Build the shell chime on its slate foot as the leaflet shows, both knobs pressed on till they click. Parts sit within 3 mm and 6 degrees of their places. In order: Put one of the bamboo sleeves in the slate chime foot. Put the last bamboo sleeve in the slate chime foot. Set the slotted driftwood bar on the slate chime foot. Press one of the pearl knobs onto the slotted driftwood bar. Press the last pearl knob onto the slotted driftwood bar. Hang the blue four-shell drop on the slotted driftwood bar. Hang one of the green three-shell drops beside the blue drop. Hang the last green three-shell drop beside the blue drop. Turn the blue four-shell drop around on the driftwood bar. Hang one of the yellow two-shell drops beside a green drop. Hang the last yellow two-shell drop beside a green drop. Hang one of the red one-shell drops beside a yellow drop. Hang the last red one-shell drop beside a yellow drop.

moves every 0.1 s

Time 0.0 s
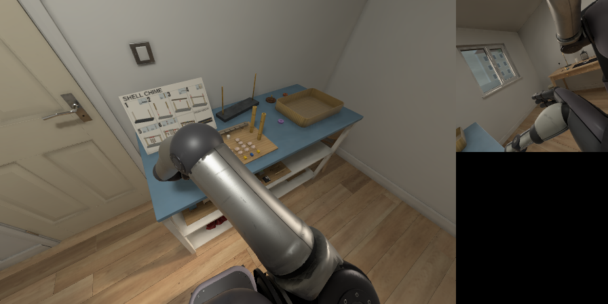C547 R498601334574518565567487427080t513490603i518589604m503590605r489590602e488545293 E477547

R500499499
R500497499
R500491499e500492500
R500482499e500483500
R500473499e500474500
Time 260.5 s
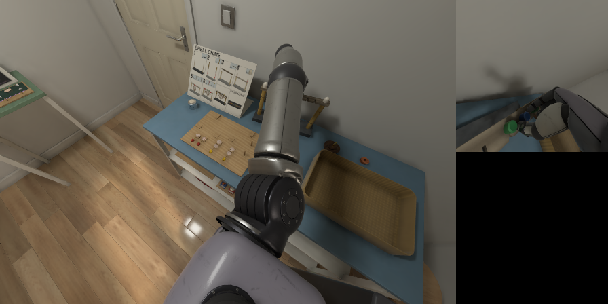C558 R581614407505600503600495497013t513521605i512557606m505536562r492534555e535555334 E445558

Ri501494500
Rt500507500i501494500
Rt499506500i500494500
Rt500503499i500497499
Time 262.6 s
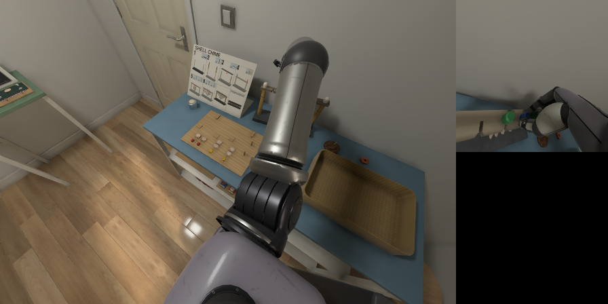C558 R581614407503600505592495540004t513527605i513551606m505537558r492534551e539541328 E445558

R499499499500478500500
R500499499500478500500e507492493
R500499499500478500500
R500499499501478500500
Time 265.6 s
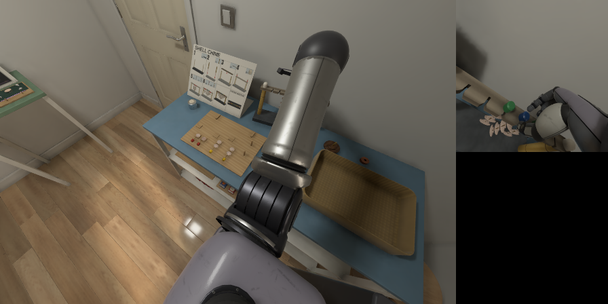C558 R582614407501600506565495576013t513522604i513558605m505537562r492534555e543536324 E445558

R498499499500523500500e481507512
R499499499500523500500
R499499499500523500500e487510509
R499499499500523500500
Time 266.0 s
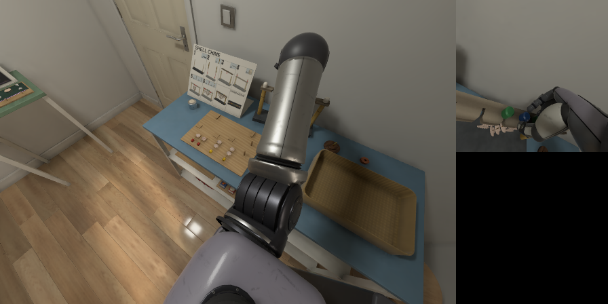C558 R582614407502600506583495556013t513522604i513558605m505537562r492534555e537538327 E445558

R499499499500523499500e495513508
R499499499500523499500
R500499499500523499500
R500499499500523500500e500520508
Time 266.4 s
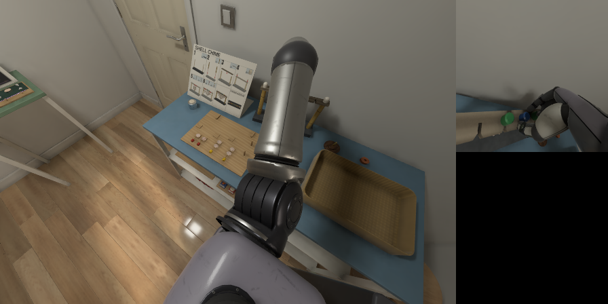C558 R582614408504600505595494532013t513522604i513558605m505537562r492534555e534542330 E445558

R499500499500523500500
R499499499500523500500
R499499499500523500500
R499499499500523500500
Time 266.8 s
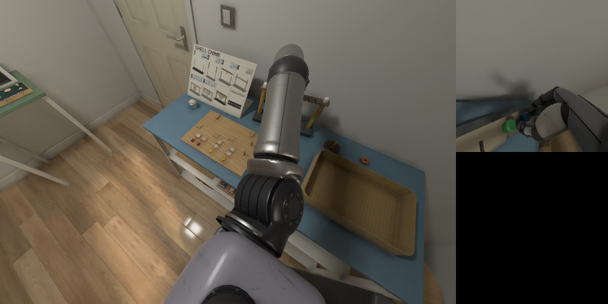C558 R582614408505600503600494506013t513522604i513558605m505537562r492534555e534550333 E445558

R499499498500519500500
R500499497500512500500
hold
hold
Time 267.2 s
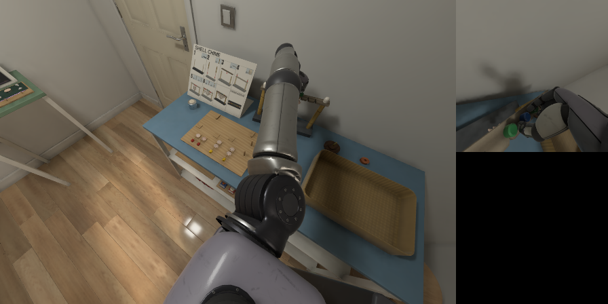C558 R582614407506600503600494492013t513522604i513558605m505537562r492534555e535559335 E445558

hold
hold
Rt500503500i500497500
Ri500496500
Rt500503500
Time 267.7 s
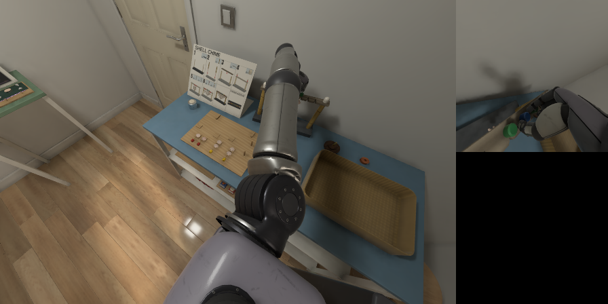C558 R582614407506600503600495492009t513524604i513555605m505537562r492534555e535559335 E445558

Rt500503500i500496500
Ri500496500
Rt499503500i500496500
Rt499499500i500495500
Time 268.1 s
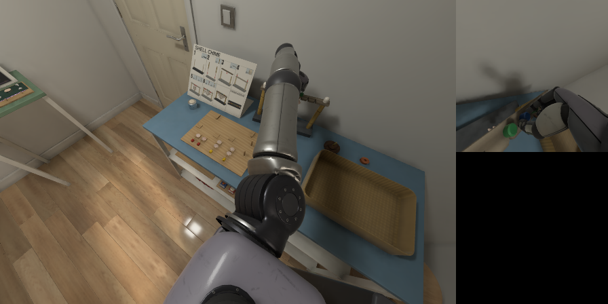C558 R582614408506600503600495492006t513526604i513552606m505537562r492534555e535559335 E445558

Rt500502499i500497499
Rt501503499i501497499m500500498r500500498
Rt501507499i501497499m500500497
Rt501506499r500500497
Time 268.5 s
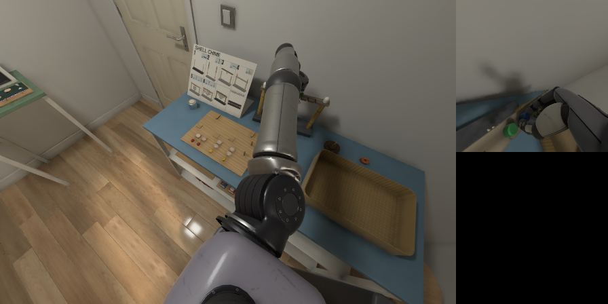C558 R582614408506600503600495492005t513526604i514551605m505537560r492534553e535559335 E445558

Rt500505499i500496499m500500497
Rr500500498
hold
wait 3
R500500497
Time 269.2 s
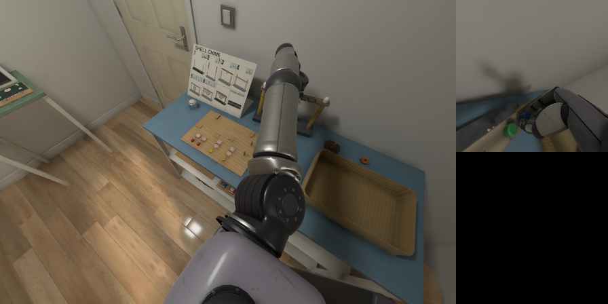C558 R582614408506600503600495492005t513526604i513551605m505537558r492534551e535559335 E445558

hold
hold
hold
hold
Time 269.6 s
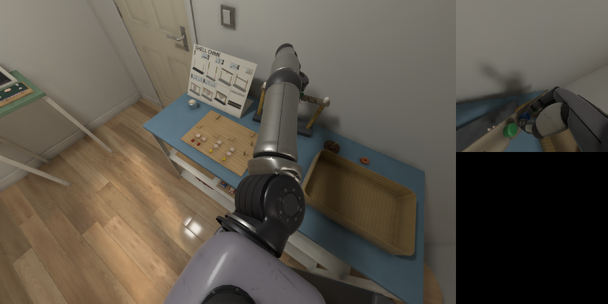C558 R582614407506600503600495492005t513526604i513551605m505537558r492534551e535559335 E445558

R499499499500493500500e505486495
R499499499500485500500
R499499498500479500500
R500499498500477500500
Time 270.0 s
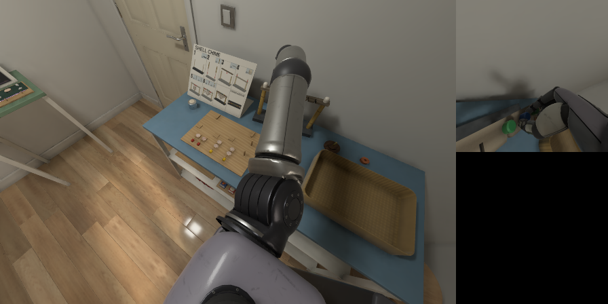C558 R582614407505600503599495508005t513526604i513551605m505537558r492534551e536552333 E445558

R500499498500477500500
R500499498500477500500
R499499498500478500500
R499499498501478500500
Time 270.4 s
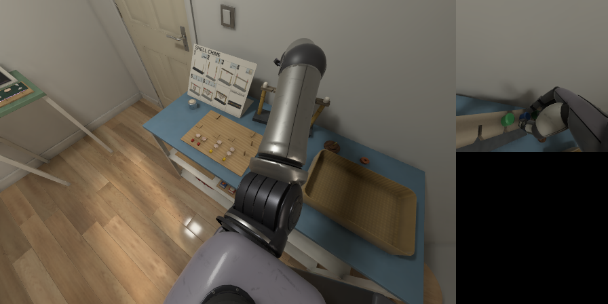C558 R582614407504600504594495534005t513526604i513551605m505537558r492534551e539543329 E445558

R499499499501477500500e507486491
R499499499500477500500
R500499499500477500500e507491493
R500499499500477500500
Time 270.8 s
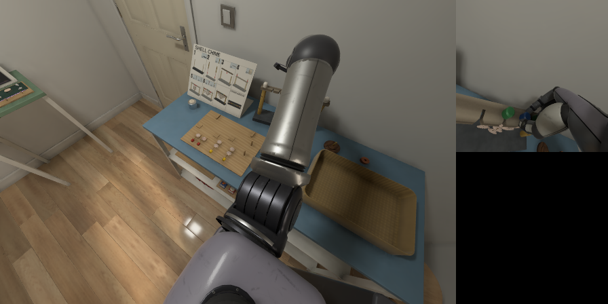C558 R582614407502600506582495557005t513526604i513551605m505537558r492534551e541538326 E445558

R500499499500477500500e510494493
R499500499500478500500
R500499499500478500500e514498492
R499500499500479500500
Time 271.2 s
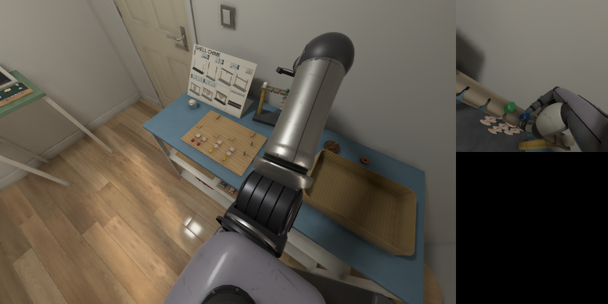C558 R582614407501600506564495577005t513526604i513551605m505537558r492534551e545536323 E445558

R500499500501484500500
hold
hold
hold
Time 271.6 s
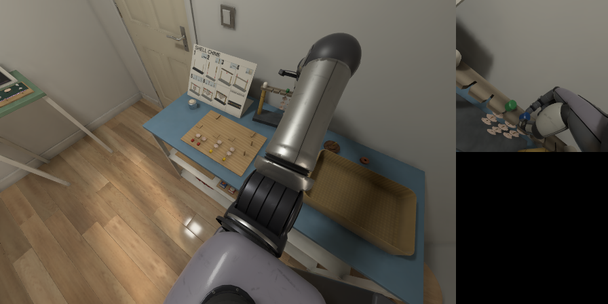C558 R582614408500600507555494583005t513526604i513551605m505537558r492534551e547536322 E445558

hold
hold
hold
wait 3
R499500500
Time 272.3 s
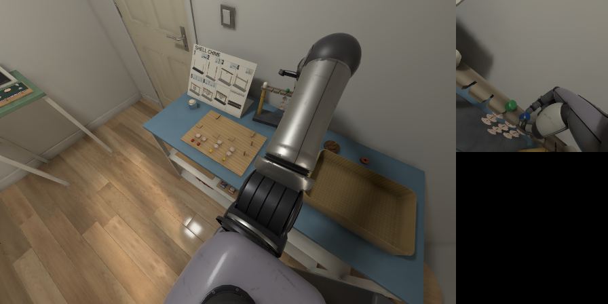C558 R582614408500600507556494583005t513526604i513551605m505537558r492534551e547536322 E445558

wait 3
Rt500502500i500498500
Rt501500500i500499500
Rt500498500i500502500
Rt500497500i500503500
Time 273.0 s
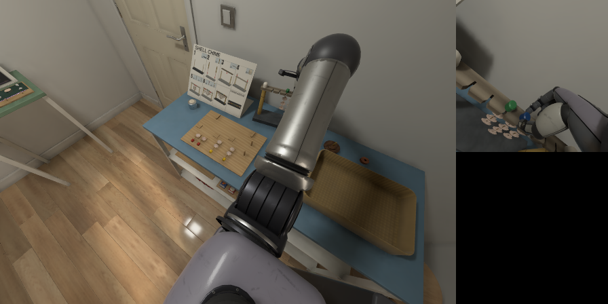C558 R582614408500600507556494583007t513525604i513552606m505537558r492534551e547536322 E445558

Rt500496500i500504500
Rt500495500i500506500m500500501r500500501
R499498499t500497500m500500502r500500503
hold
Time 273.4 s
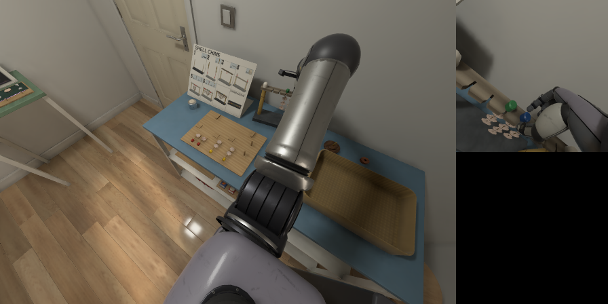C558 R582614408500600507556494583014t513520604i513558606m505537559r492534553e547536322 E445558

Rm500500502r500500503
Rm500500502
R499496499
R499489499m500500502
R499485497500503500500
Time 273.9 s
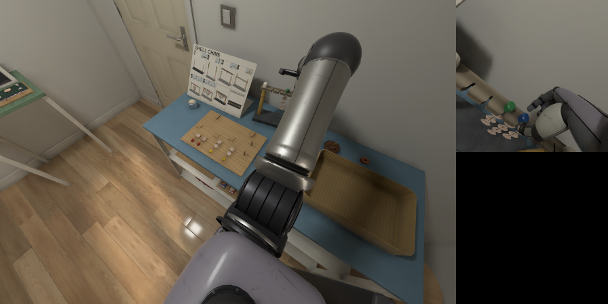C558 R582612408500600507556494583015t513520604i513558606m505537562r492534555e547536322 E445558

R498485495502507501500
R497489492503512502500
R496493491504516503500
R495495490505519504500e477490503
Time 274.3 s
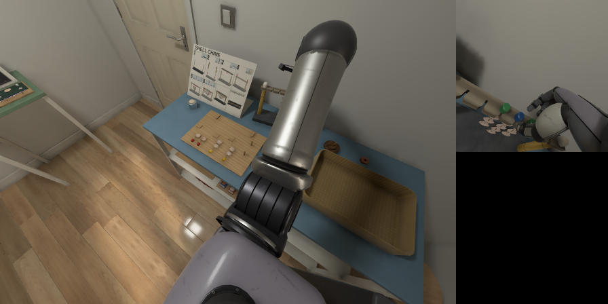C558 R581609406499599510567493574015t513520604i513558606m505537562r492534555e542532322 E445558

R495496489505521504500e477491503
R495496488506521504500e477492502
R495496488506521504500e478494502
R495496488506521504500
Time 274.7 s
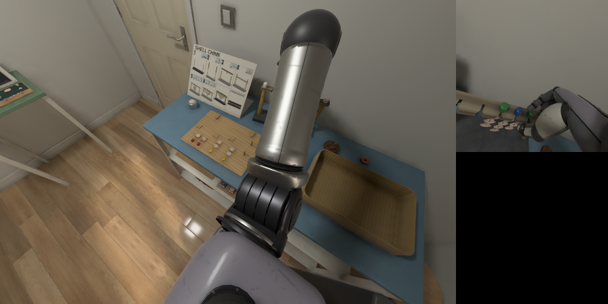C558 R580608402497598517583493555015t513520604i513558606m505537562r492534555e534529322 E445558

R495496488505521505500
R495496488505521505500e482496501
R495496488505521504500e485496500
R496497490505517503500
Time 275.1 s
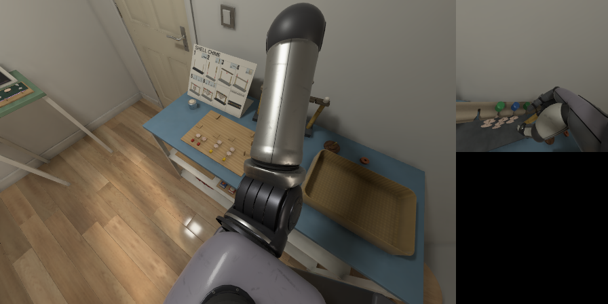C558 R578607399497597524594494534015t513520604i513558606m505537562r492534555e528527323 E445558

R498498493503511502500
hold
hold
hold
hold
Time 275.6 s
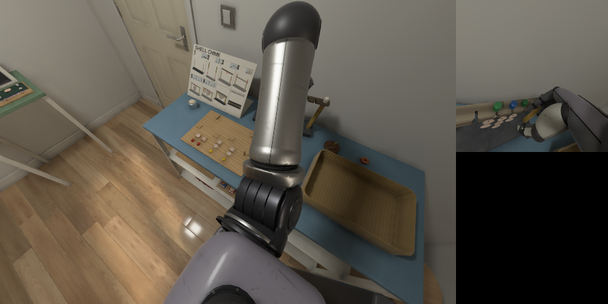C558 R578607398497597526596495527015t513520604i513558606m505537562r492534555e526527323 E445558

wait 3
R498499500
R495498500501501500500
R487497502502503501500
R477496504503506503500
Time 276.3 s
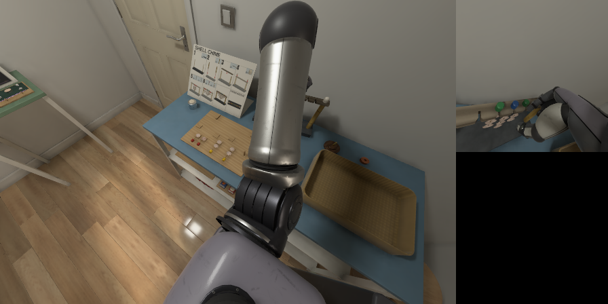C558 R576606399497596527597496525015t513520604i513558606m505537562r492534555e524526323 E445558

R466497505505509505500e484498500
R455497506506512506500e478498499
R444499505507515506500e471499499
R435502503508518506500e464501498
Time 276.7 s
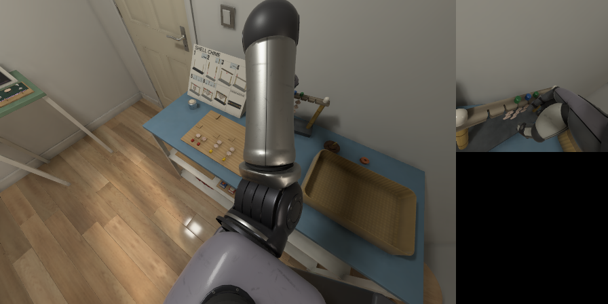C558 R561606401496594535599501511015t513520604i513558606m505537562r492534555e517526322 E445558

R426507499509520506500e459503497
R420513492509521505500e454506496
R416520484509522504500e450509494
R414526475509523502500e448513492
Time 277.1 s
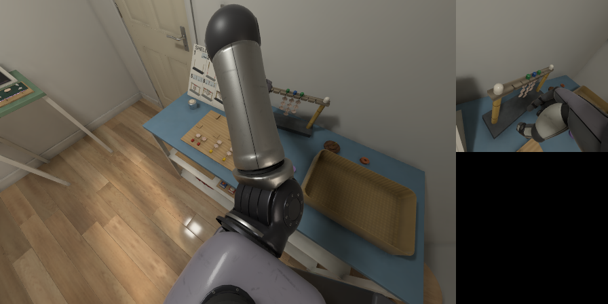C558 R535610399500589545599506487015t513520604i513558606m505537562r492534555e502527321 E445558

R415533465510524500500e447518490
R419538455510524497500e447522487
R426542445511523494500e448526485
R434544436512521491500e450528483
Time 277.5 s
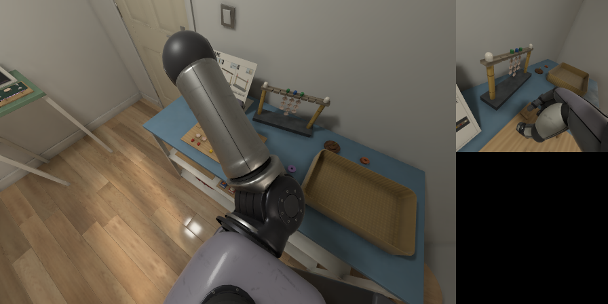C558 R509623385517583553592505462015t513520604i513558606m505537562r492534555e484533317 E445558

R443544429513518489500e453530481
R453542425514516488500e457532479
R463539424514513488500e462532478
R472534425514510488500e467532478
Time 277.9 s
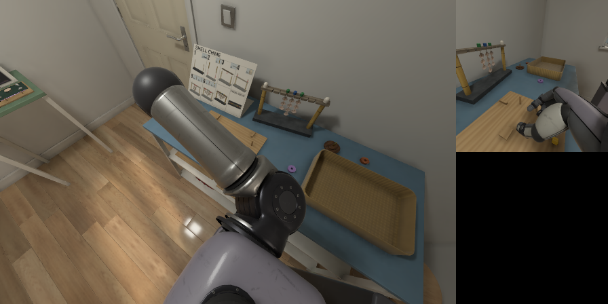C558 R494636361538570560585500447015t513520604i513558606m505537562r492534555e469544310 E445558

R480528429513508488500e472530479
R486523436513506489500e477526480
R491517445511504491500e482523483
R494513455509502493500e487517486
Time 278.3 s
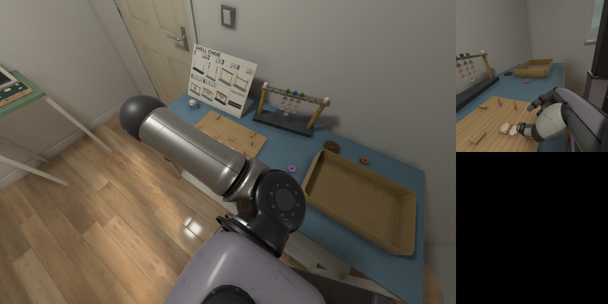C558 R489644341550556567581498441015t513520604i513558606m505537562r492534555e461553303 E445558

R497509466507501495500e491512489
R498505478505500496500e494509493
hold
hold
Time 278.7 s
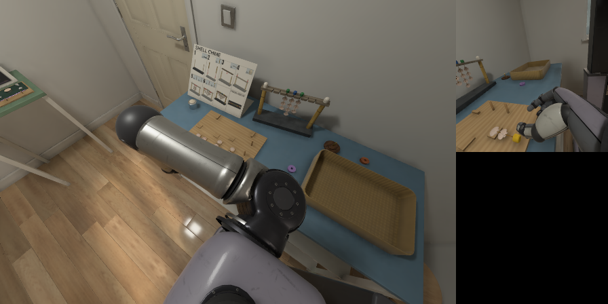C558 R489645334552550569581497441015t513520604i513558606m505537562r492534555e458556300 E445558

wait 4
R501499499
hold
hold
hold
R501512499t500499500i500501500e504509510
R501524499e504523514
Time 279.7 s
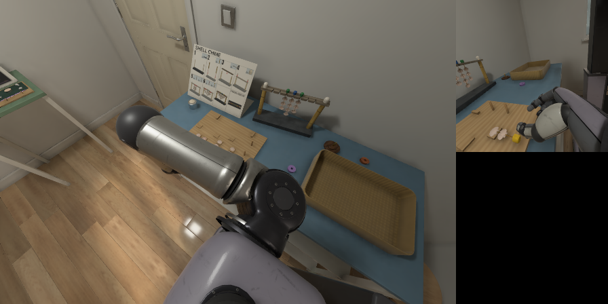C558 R489646334552550569581497441015t513520604i513559606m505537562r492534555e458557301 E445558

R501534499e503530512
R500534499e501532507
R500524499500500501500e500523503
Re500511501
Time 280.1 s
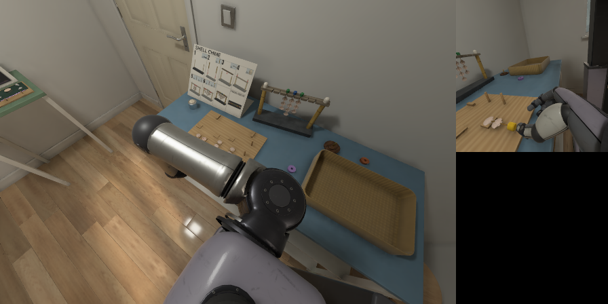C558 R489657334552550569581497441016t513519604i513559606m505537562r492534555e459567304 E445558

R500504499
hold
hold
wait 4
R506506508500501499500
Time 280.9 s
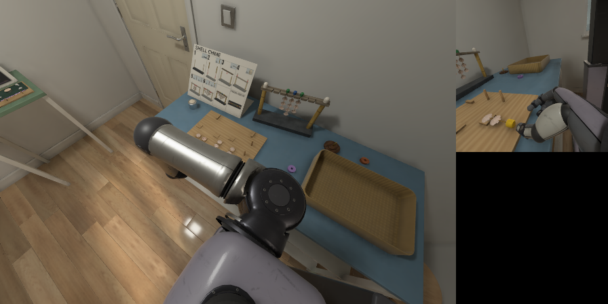C558 R489658334552550569581498441016t513519604i513559606m505537562r492534555e459568304 E445558

R511513515
R514516519
R513515517500501500500
R511513514
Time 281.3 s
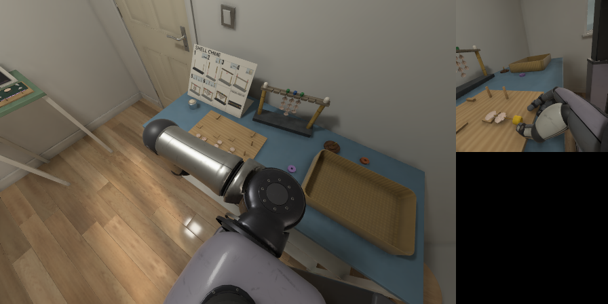C558 R493663339553550568580497440016t513519604i513559606m505537562r492534555e461573307 E445558

R509511511
R507507507
hold
hold
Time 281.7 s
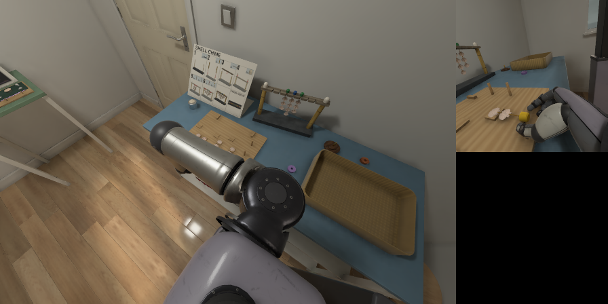C558 R495666342553550568580497440016t513519604i513559606m505537562r492534555e463576309 E445558

Rt500504500i500495500
Rt500505500i500494500
R500500499i500494500
Rt500504500i500493500
